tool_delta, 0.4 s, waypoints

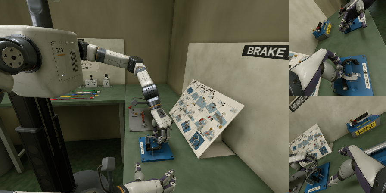R 41 390 308, 25 36 90, 96 0 -27, 96, tips 15 -12 123, 21 106 124, 4 106 125, -13 107 122, -28 104 102. L 78 406 489, -1 100 0, -58 0 82, 23, tips 15 -28 124, 24 -65 126, 6 -66 126, -10 -40 66, -22 -39 60. Base. Camera 474, 1 37 93, 100 -2 0

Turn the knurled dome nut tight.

R500500500i500500500r500500500 L500499500500500409501t500500500m500500500r500500499l500500500 B500500500
